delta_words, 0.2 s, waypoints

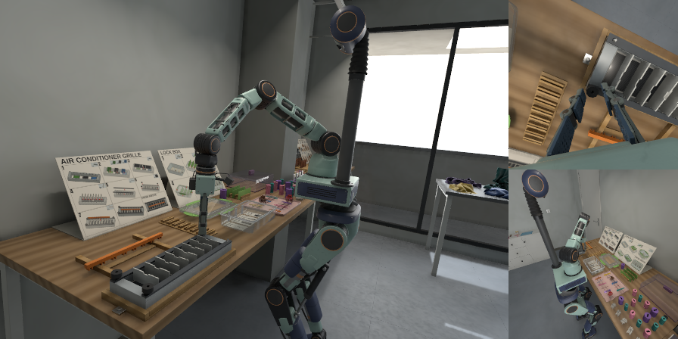R -148 371 919, -1 100 0, 19 0 -98, 36. Base. Camera 1211, 1 17 98, 100 -8 0

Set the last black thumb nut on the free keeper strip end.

R right 4 up 26 away 8 tipaway 0 B500500500
